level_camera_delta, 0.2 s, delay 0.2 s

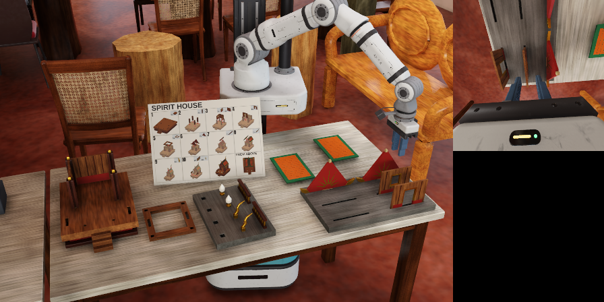R 564 915 1487, 0 100 0, -28 0 96, 30. Base. Camera 1105, -1 52 85, 100 2 0

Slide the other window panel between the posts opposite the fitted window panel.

R500499501500500500500 B512499504
